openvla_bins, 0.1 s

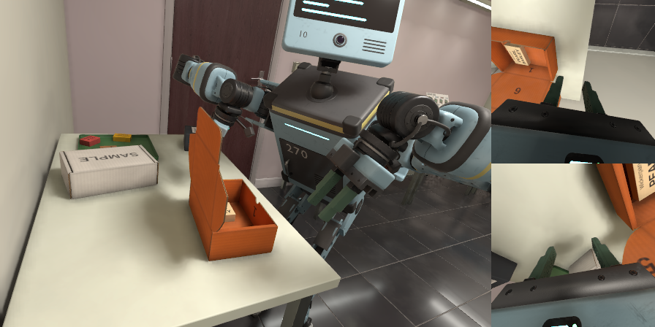R -119 -25 863, -45 81 37, -9 38 -92, 69. L 137 78 517, -59 76 27, 22 47 -85, 38. Base. Camera 1253, 16 -91 -38

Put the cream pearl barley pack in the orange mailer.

116 124 137 127 140 133 159 128 128 128 128 128 128 87 128 128 128
